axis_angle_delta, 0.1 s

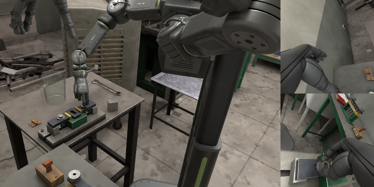R 447 -44 888, 0 -1 -100, -43 90 -1, 12, tips 12 27 104, 20 50 105, 5 53 105, -9 36 48, -19 35 43. L 332 423 1381, 0 0 -100, -100 0 0, 81, tips 13 10 103, 18 -89 104, 3 -90 105, -11 -90 102, -24 -88 86. Base. Camera 83 873 1548, 10 -85 -52, -98 -17 8

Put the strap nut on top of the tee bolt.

right position: -0.1 0.3 0.0; rotation: 0.03 0.01 -1.00 36.5; gripper: 0.0; thumb: 0.0 1.1 -0.3; index: 0.0 -0.1 -0.1; middle: 0.0 -0.9 -0.3; ring: 0.0 0.0 0.0; little: 0.0 0.0 0.0
left position: 0.0 0.1 0.0
base: 0.0 0.0 0.0
